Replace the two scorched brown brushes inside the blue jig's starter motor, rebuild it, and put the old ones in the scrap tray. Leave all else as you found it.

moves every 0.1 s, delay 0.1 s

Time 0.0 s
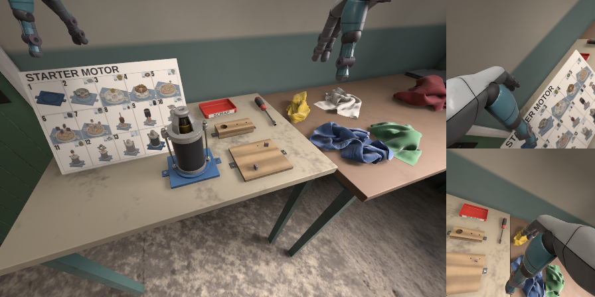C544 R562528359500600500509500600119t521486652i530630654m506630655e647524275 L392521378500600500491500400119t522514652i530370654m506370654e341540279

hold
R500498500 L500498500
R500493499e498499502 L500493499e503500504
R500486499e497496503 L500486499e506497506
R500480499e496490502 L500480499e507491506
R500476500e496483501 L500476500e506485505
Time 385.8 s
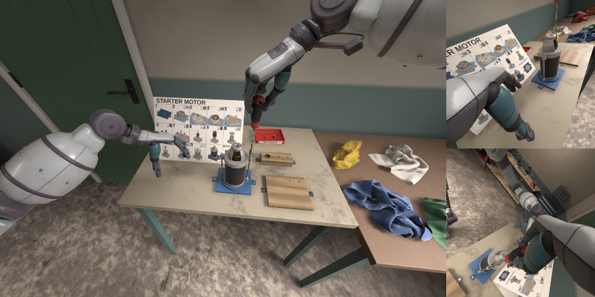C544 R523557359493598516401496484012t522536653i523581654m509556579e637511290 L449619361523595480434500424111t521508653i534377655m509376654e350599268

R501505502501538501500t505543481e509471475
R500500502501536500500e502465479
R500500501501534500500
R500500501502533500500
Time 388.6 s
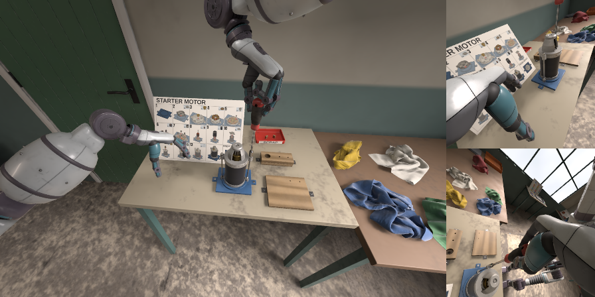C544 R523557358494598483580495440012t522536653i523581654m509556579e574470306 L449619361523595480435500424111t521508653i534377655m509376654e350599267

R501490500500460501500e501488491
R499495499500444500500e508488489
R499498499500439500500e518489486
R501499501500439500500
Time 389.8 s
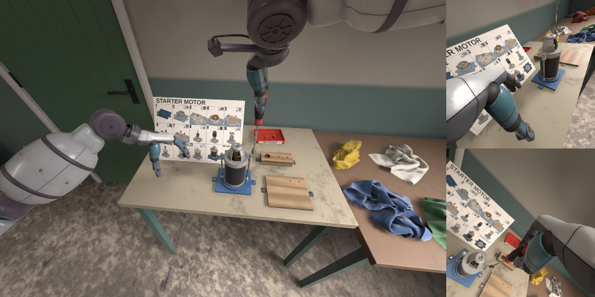C544 R524555360518598506487496599012t522536653i523581654m509556579e620474284 L449619361523595480435500424111t521508653i534377655m509376654e350599267

R501501499500456502500
R500500500500460502500e534529484
R500501500499462502500
R500500500500464502500e524535495
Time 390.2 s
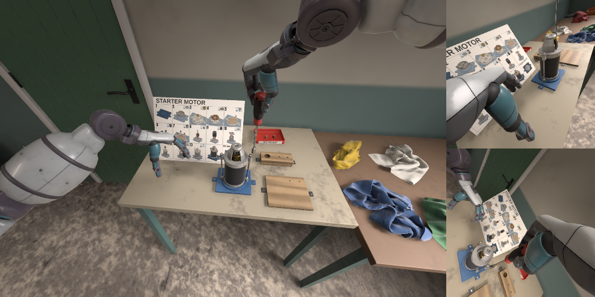C544 R523555360511598515434496575012t522536653i523581654m509556579e635486278 L449619361523595480435500424111t521508653i534377655m509376654e350599267

R501500499500465502500
R501501499499466501500
R501500500499465501500
R500501499499464501500
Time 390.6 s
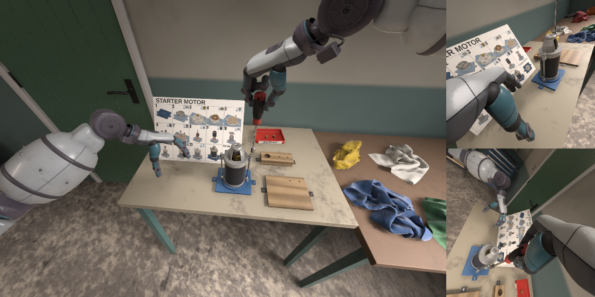C544 R523555359503598519407496536012t522536653i523581654m509556579e641500279 L449619361523595480435500424111t521508653i534377655m509376654e350599268

R500501499499463501500e499533518
R500501499499462501500
R500500499499457500500e484525529
R500501499499452500500
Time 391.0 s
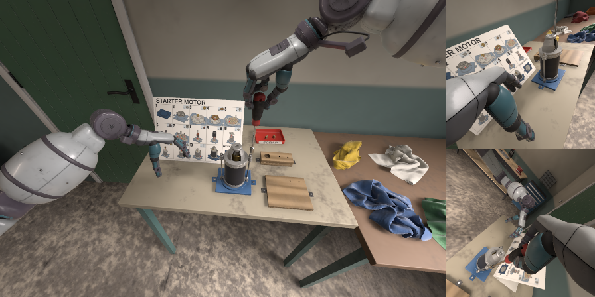C544 R523555359493598518401495491012t522536653i523581654m509556579e640510285 L449619361523595480435500424111t521508653i534377655m509376654e350599268

R499500500499463500500e478513528
R499501500498482500500
hold
hold
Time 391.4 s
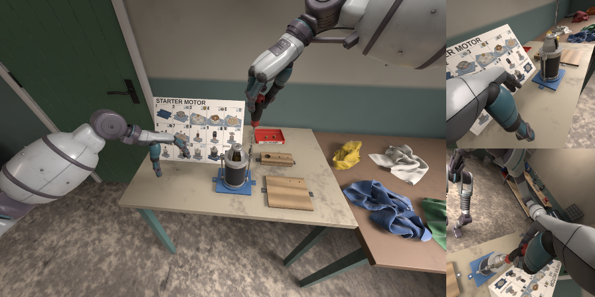C544 R523556359487598513413495452012t522536653i523581654m509556579e634516294 L449620361523595480434500424111t521508653i534377655m509376654e351599267

hold
hold
hold
hold
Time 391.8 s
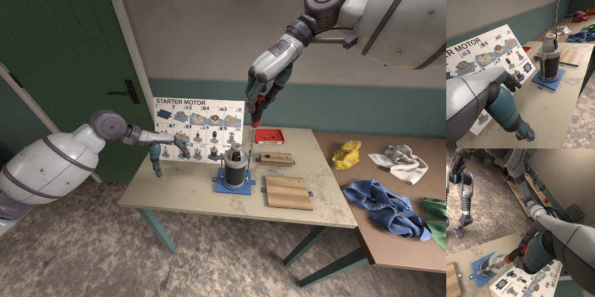C544 R523556359487598513413495452012t522536653i523581654m509556579e633517295 L449620361523595480434500424111t521508653i534377655m509376654e350599267

R500502500
R500505500500500499500
R500508500
R499508500500503500500
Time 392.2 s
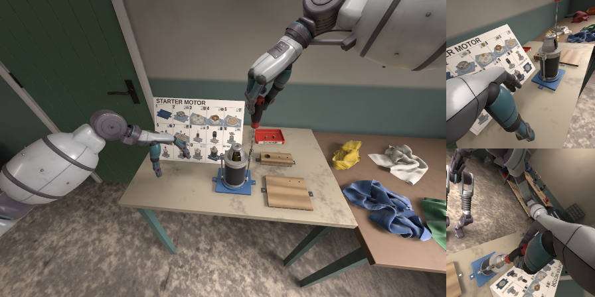C544 R523557359488598513413496452012t522536653i523581654m509556579e633517296 L449620361523595480435500424111t521508653i534377655m509376654e350599268

R500507501500520500500e513495486
R500507501500538499500e521485473
R501507501500545500500e522479468
R501507501501542501500e515475472
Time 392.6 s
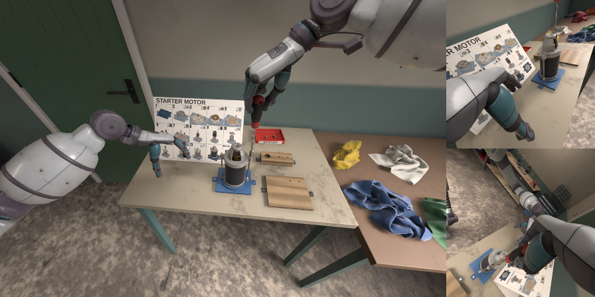C544 R523557359494599515401496484012t521537653i523581654m509556579e637514291 L449619361523595480434500424111t521508653i534377655m509376654e351599268

R501507503501539501500e510474476
R500506503500537500500e503469481
R500506503500536500500e498467485
R501506502501535500500e493467489
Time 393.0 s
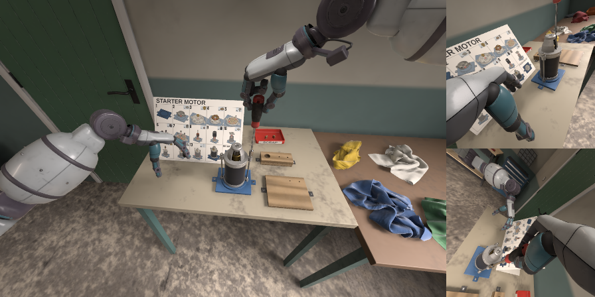C544 R523557360503599516410495543012t521537653i523581654m509556579e640498279 L449619361523595480435500424111t521508653i534377655m509376654e350599268

R501506501501534499500e490474496
R501507501501535499500e491493507
R501507502500538499500e491511519
R501506503500540500500e488519527
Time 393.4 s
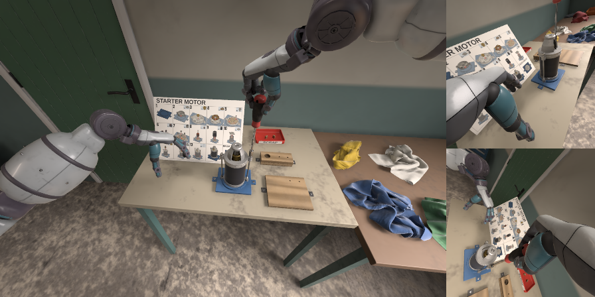C543 R523557360509599514435495576012t521537653i523581654m509556579e638492279 L449619361523595480435500424111t521508653i534377655m509376654e351599268

R501506503500543499500e476505531
R501506502501548499500e461486532
R499506501501553498500e449473534
R499506501500558498500e439473537
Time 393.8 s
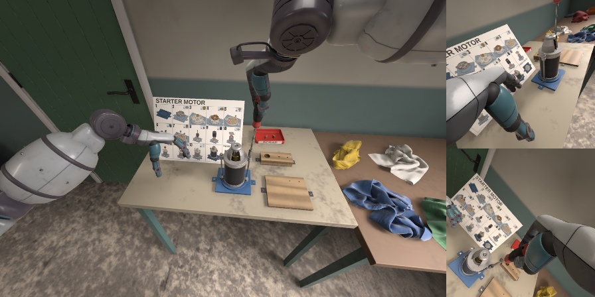C544 R524557360515599504502496600012t521537653i523581654m509556579e624491293 L449619361523595480434500424111t521508653i534377655m509376654e350599268

R500506501500561498500e436478537
R501506501500562498500e432472529
R501506501499561498500e428461518
R501506500499561498500e433466513
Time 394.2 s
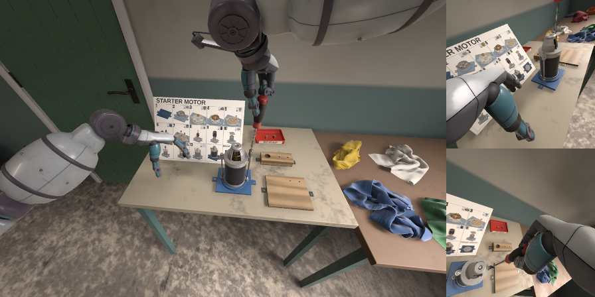C544 R524557359513599492569497572012t520537653i523581654m509556579e606483302 L449619361523595480434500424111t521508653i534377655m509376654e350599268

R500506499499561498500e440476511
R500506500499562498500e453491512
R500506501499557498500e469503513
R500506501499546499500e484510512
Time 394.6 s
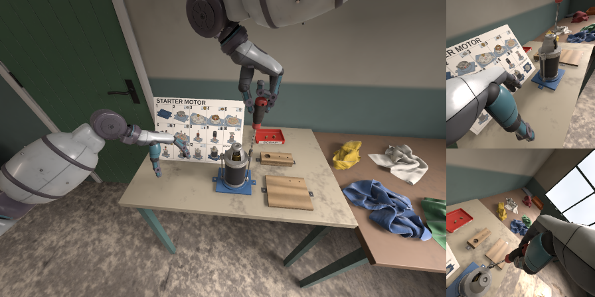C544 R523558359502599484599496486012t521537653i523581654m509556579e581473307 L449619361523595480434500424111t521508653i534377655m509376654e351599268

R501506500499536500500e494509508
R501507499499532500500e491499502
R500506499499526500500e481485495
R499506501499515500500e482485494
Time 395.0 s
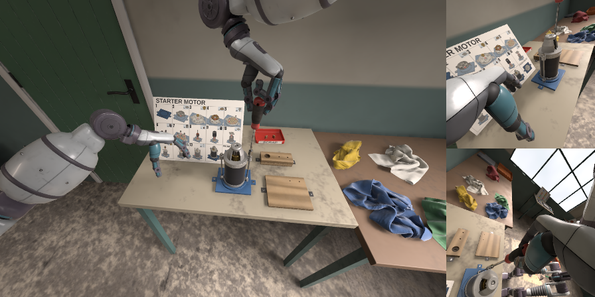C544 R523558359495599484583495444012t520537653i523581654m509556579e575471308 L449619361523595480434500424111t521508653i534377655m509376654e350599268

R499503501e491493497
R500496501
R502491501500491500500
R502490501500470500500
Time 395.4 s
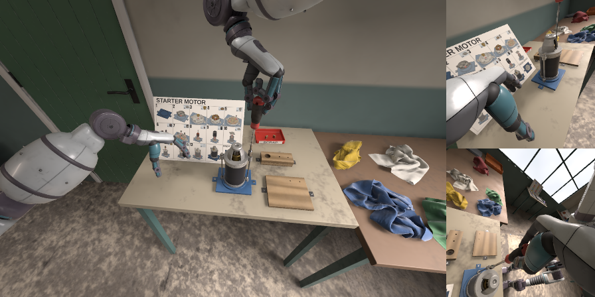C544 R523557358494598484580495441012t521536653i523581655m509556579e574469306 L449619361523595480435500424111t521508653i534377655m509376654e350599267

R501493499500450500500e507488489
R499497499500441500500e514487486
R500499500500439500500
R501500501500439500500
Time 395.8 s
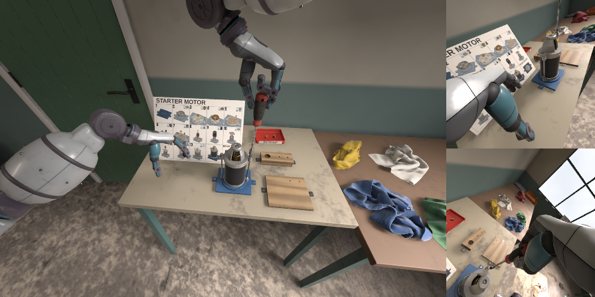C544 R524555359507598484599495515012t521536653i523581655m509556579e580464301 L449619361524595480434500424111t521508653i534377655m509376654e351599268

R502501501500439500500
R502500501500439501500
R501500500500439501500e564512475
R500500499500438501500
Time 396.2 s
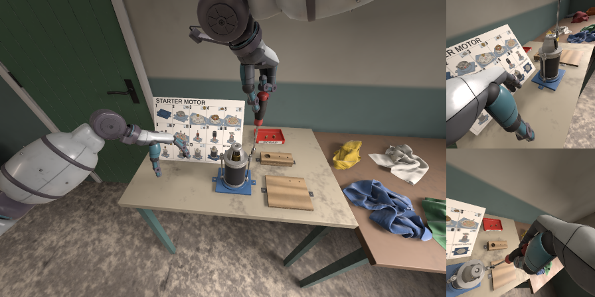C544 R524555360517598492562496579012t521536653i523581655m509556579e593465295 L449619361523595480435500424111t521508653i534377655m509376654e350599267

R500501499500440502500e570527471
R501501499500444502500
R501501499500448502500e559536474
R500501499500453502500
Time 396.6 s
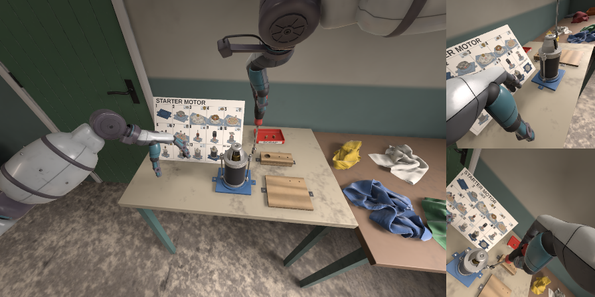C544 R524555360517598508476496597012t521536653i523581655m509556579e624478283 L449619361523595480435500424111t521508653i534377655m509376654e350599267

R500501500500458502500e538532482
R500500500499461502500
R500500500499463502500
R501500500499464502500e519529497
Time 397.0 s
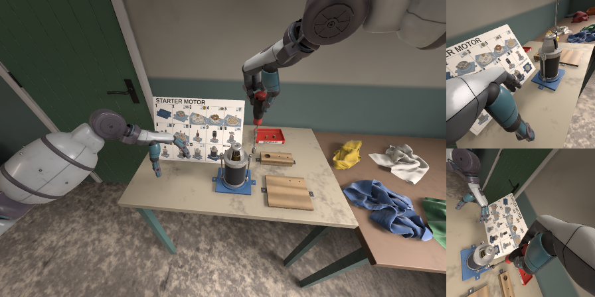C544 R523555359511598514433496574012t521536653i523581655m509556579e634486278 L449619361523595480435500424111t521508653i534377655m509376654e350599267

R501501500499465501500
R501501500499465501500
R500502499499464501500
R500501499499463501500e501535517
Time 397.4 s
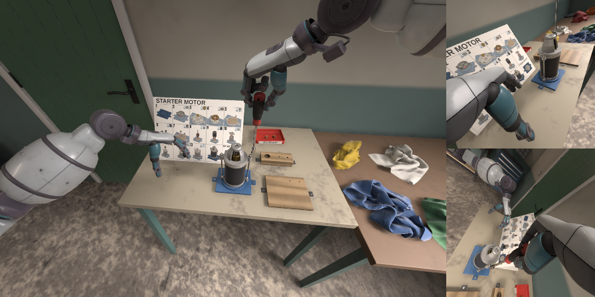C544 R523555359501598518404496527012t521536653i523581655m509556579e641503281 L449619361523595480435500424111t521508653i534377655m509376654e350599268

R500500499498462501500
R500500499498458501500e485525528
R500501499498453500500
R500500500499460500500t505542482
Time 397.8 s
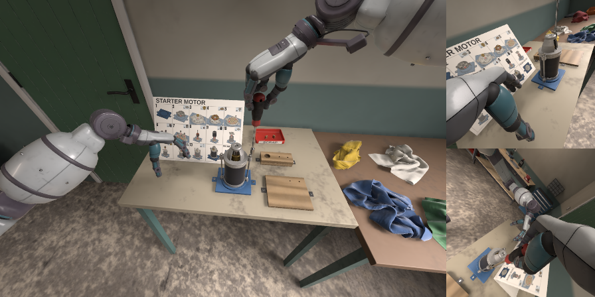C544 R523555359492598516403496477012t521536653i523581655m509556579e638511288 L449619361523595480435500424111t521508653i534377655m509376654e350599268

R499500500499478501500
hold
hold
R500499499499500499500
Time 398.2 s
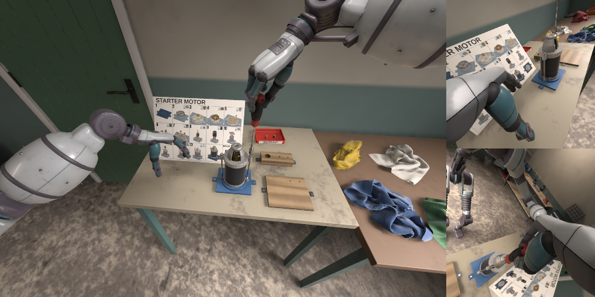C544 R523555358487598513413495451012t521536653i523581655m509556579e633517295 L449619361523595480434500424111t521508653i534377655m509376654e350599267

R500500500e499496500
Re500496499
hold
hold
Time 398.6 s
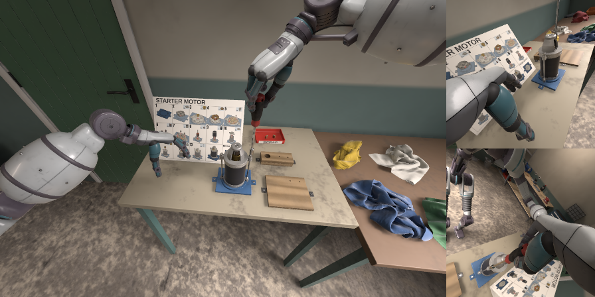C544 R523555358488599512413495451012t521536653i523581655m509556579e633515295 L449619361523595480435500424111t521508653i534377655m509376654e350599267

R500502499
R499506500
R499509500499500499500
R500509501499504499500
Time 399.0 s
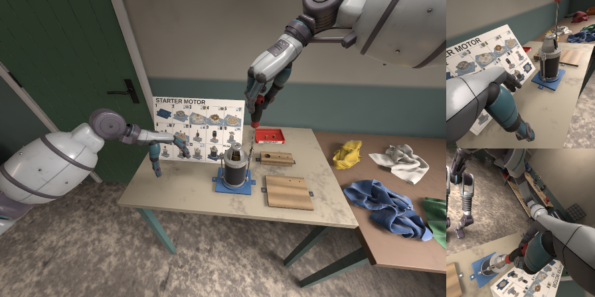C544 R523556358488599512413495451012t521536653i523581655m509556579e632516295 L449619361523595480435500424111t521508653i534377655m509376654e350599268

R500507501500520500500e513494485
R501507502501538500500e522486472
R501507501501545500500e522479468
R501506501500542500500e516476472
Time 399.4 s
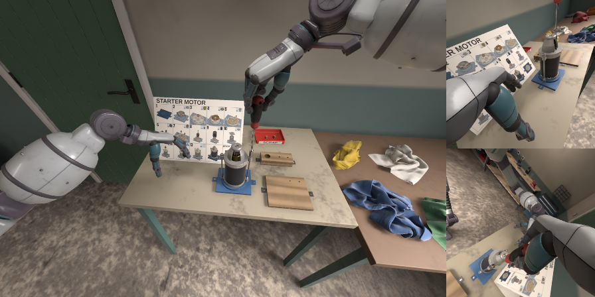C544 R523557359494599515401496484012t520537653i523581654m509556579e636513291 L449619361523595480434500424111t521508653i534377655m509376654e350599268

R501506502500539500500e510473476
R501506504501537500500e504468479
R501506503501536500500
R501506501501535499500
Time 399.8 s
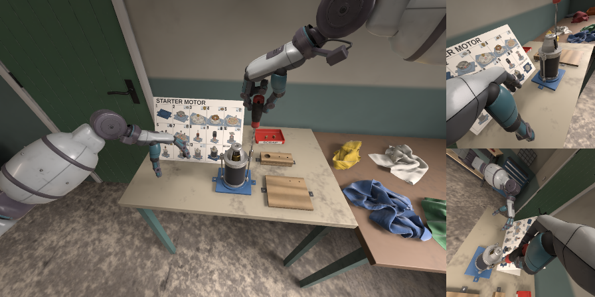C544 R523557360501599516407495537012t520537653i523581654m509556579e641502281 L449619361523595480435500424111t521508653i534377655m509376654e350599268

R501506501501534499500
R500506501501535499500e491491506
R500506502500537499500e492511518
R501506502500538499500e489519526
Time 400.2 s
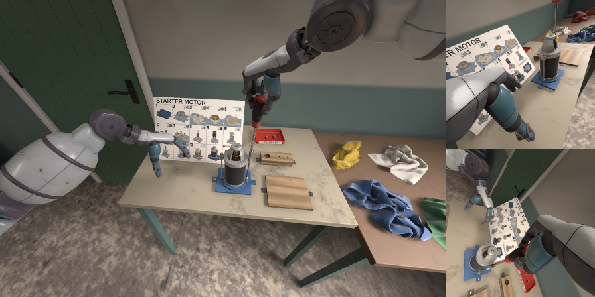C544 R523557360509599513440495580012t520537653i523581654m509556579e637494281 L449619361523595480435500424111t521508653i534377655m509376654e351599268

R502506503500542499500e478505529
R501506501500548499500e463486531
R499506501500553499500e451474533
R499506500500557498500e442472535
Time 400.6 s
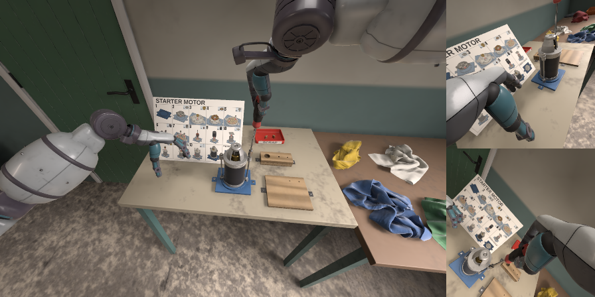C544 R524558360514599504501496600012t519537653i523581654m509556579e625491292 L449619361523595480434500424111t521508653i534377655m509376654e350599268

R500506501500560498500e436476536
R500506501500561497500e434477533
R501506500499561497500e431471524
R501506499499562498500e433468515
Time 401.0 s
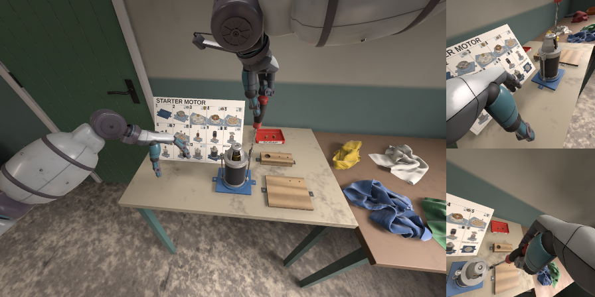C544 R524558360512599492575496566012t519537653i523581654m509556579e600480303 L449619361523595480434500424111t521508653i534377655m509376654e350599268

R500506499499562498500e436469508
R500506500499561498500e448483509
R499506500499558499500e465499512
R500506501499548499500e482508512
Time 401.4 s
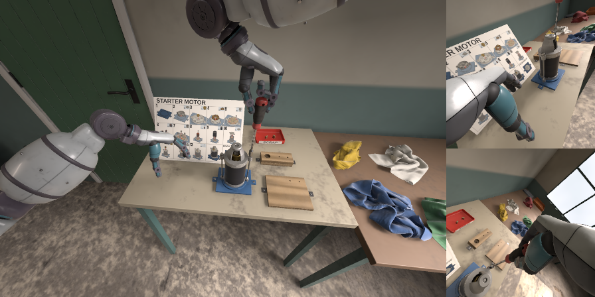C543 R524558359504599485600496497012t519537653i523581654m509556579e584471306 L449619361523595480434500424111t521508653i534377655m509376654e351599268

R501506501499538500500e491509509
R500506500499532500500e490500503
R499506499499527500500e481486495
R498506500500515500500e482484494
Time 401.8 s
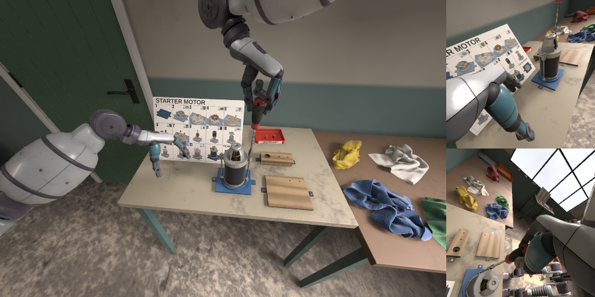C544 R523558359495599485582495444012t519537653i523581654m509556579e575470307 L449619361523595480434500424111t521508653i534377655m509376654e350599268

R499503500e492492496
R500496501e499496497
R502491501499492501500e500495496
R502489501499470501500e503491492
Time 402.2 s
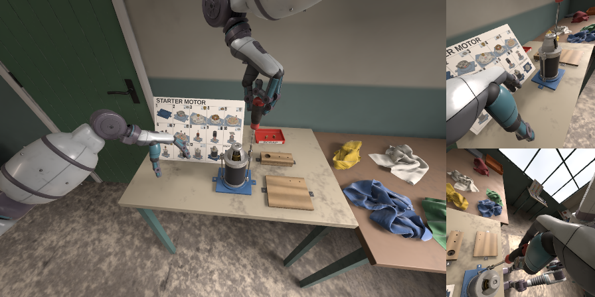C544 R523556358495599485582495443012t520536653i523581655m509556579e573467305 L449619361523595480435500424111t521508653i534377655m509376654e350599267

R501494500500450500500e508489489
R500497499500440500500e516488486
R500498500500439500500
R502500501500439500500e541498484
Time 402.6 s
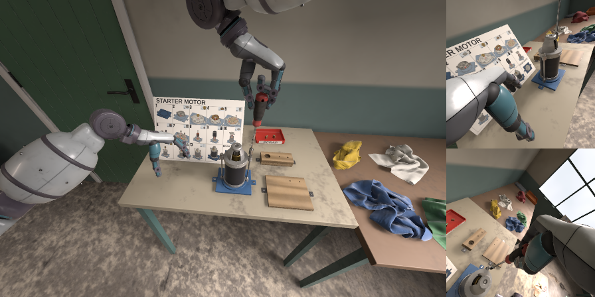C544 R524555359507599484599496516012t520536653i523581655m509556579e579463300 L449619361524595480435500424111t521508653i534377655m509376654e351599268

R502501501501439500500
R501501501501439501500e557506478
R500500500500439501500
R500500499500439501500e568519472
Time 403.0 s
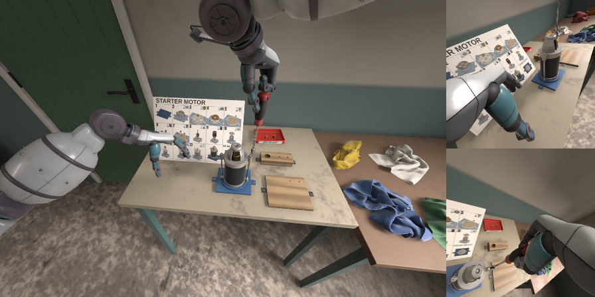C544 R524555360516599493562496579012t520537653i523581655m509556579e593464295 L449619361523595480435500424111t521508653i534377655m509376654e350599267

R500501499500440501500
R500500499500443502500e566533472
R501501499500447502500
R501501500500454502500e548534478
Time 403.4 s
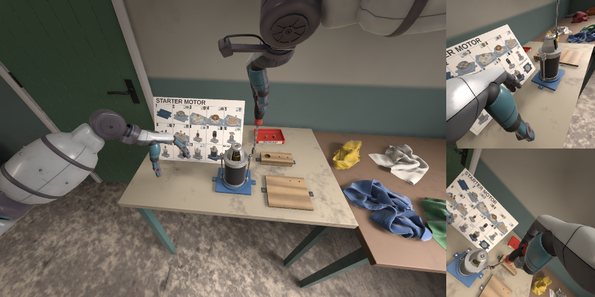C544 R524555360516598506485496599012t520537653i523581655m509556579e619474285 L449619361523595480435500424111t521508653i534377655m509376654e350599267

R500501500500459502500
R499500500499462502500
R500500499499464501500e523528493
R501501499499465501500
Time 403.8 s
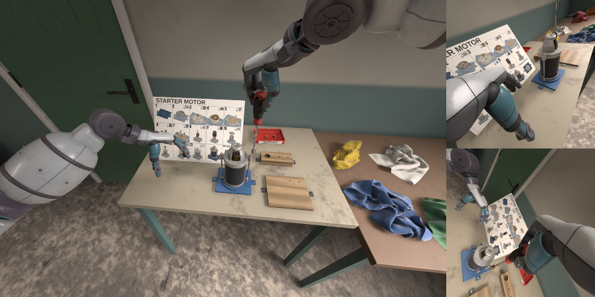C544 R523555360509599514429496570012t520537653i523581655m509556579e636489278 L449619361523595480435500424111t521508653i534377655m509376654e350599267

R500501499499466502500
R500501500499466502500e510533508
R500501500499465501500
R500500499499463501500
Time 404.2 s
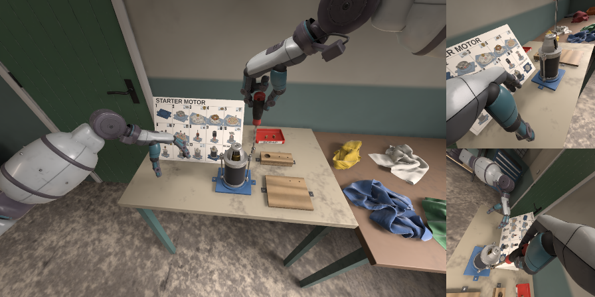C544 R523555359502599517407496535012t520536653i523581655m509556579e640498279 L449619361523595480435500424111t521508653i534377655m509376654e350599267

R499501499498462501500e493530523
R500501499498459500500
R499501498499454500500e479523533
R500500498499458501500
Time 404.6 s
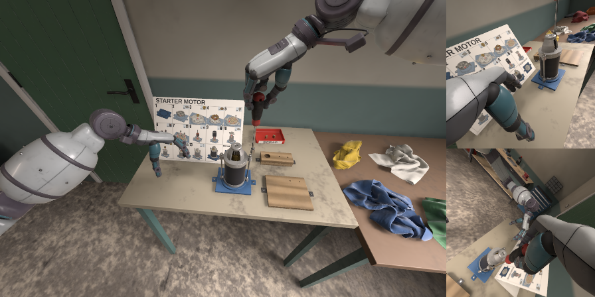C544 R523555359493599515402496481012t520537653i523581655m509556579e638510287 L449619361523595480435500424111t521508653i534377655m509376654e350599268

R499500499498474501500
hold
R500499499
hold
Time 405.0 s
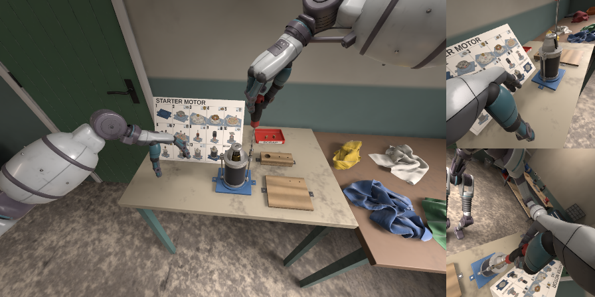C544 R523556358488599511413495451012t520537653i523581655m509556579e632516295 L449620361523595480434500424111t521508653i534377655m509376654e350599267

hold
hold
hold
hold
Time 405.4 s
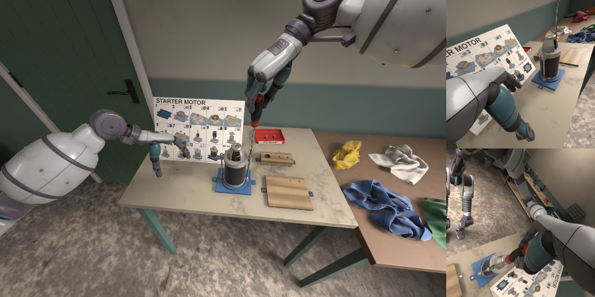C544 R523555358488599511413495452012t520537653i523581655m509556579e632516296 L449619361523595480434500424111t521508653i534377655m509376654e350599267

R500503500500500499500
R500506500
R499508500499500499500
R500508500499503499500e503499497
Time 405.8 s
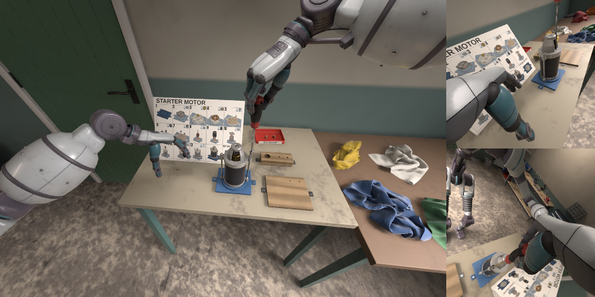C544 R523557359489599511413496452012t520537653i523581655m509556579e632517296 L449619361523595480435500424111t521508653i534377655m509376654e350599268

R500506501500520499500e512491486
R500506502500539500500e522485472
R500506501500545500500e524480467
R501506501501542501500e517477471
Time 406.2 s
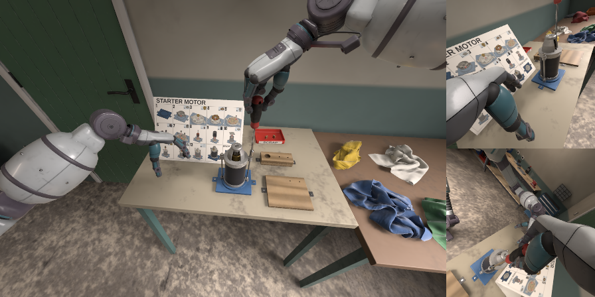C544 R523557359494599513401496485012t519537653i523581654m509556579e636513291 L449619361523595480435500424111t521508653i534377655m509376654e351599268

R501506502501539500500e510474476
R500506503501537500500e504468479
R500506502501535500500e498465483
R501506501501534500500
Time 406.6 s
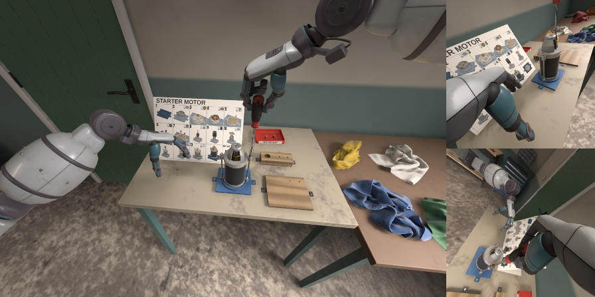C544 R523557360501599515407496537012t519537653i523581654m509556579e640501281 L449619361523595480435500424111t521508653i534377655m509376654e350599268

R501506501500534500500
R501506501500535499500e491490505
R500506502500537499500e492510517
R501506503501538499500e491521525
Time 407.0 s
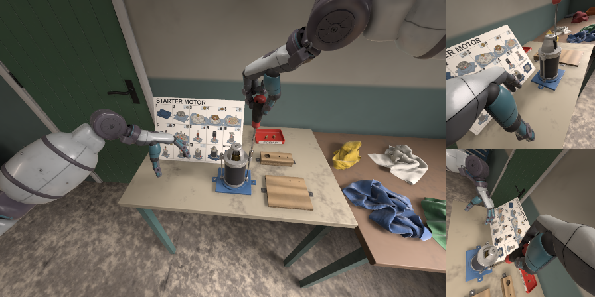C544 R523558360508599511440496580012t519537653i523581654m509556579e637493281 L449619361523595480435500424111t521508653i534377655m509376654e351599268

R501506502501540499500e483514529
R501506501500545499500e470497531
R499506500500550499500e458480532
R499506501500555498500e446472534
